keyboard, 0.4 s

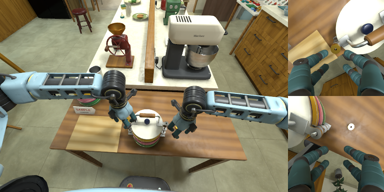R 160 534 211, 2 100 -5, 90 1 43, 34, tips 19 -25 131, 19 25 131, -19 25 131, -19 -25 131. L -87 485 239, 0 100 0, 80 0 -61, 33, tips 19 25 131, 19 -25 131, -19 -25 131, -19 25 131. Base. Head 4 53. Camera 683, 0 80 60, 100 0 0

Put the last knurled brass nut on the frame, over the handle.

R> d33 f51 w40 i1 q21 j1
